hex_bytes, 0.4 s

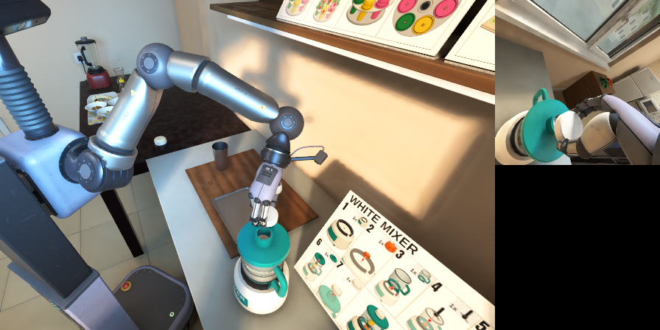R 40 425 360, 0 100 1, -52 1 -86, 43, tips 13 10 104, 21 65 105, 5 65 105, -8 36 47. Base. Camera 726, 0 62 78, 100 1 0

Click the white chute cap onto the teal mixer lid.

81E8678B47F380B814A85800800800800800800800800800800800800800800800
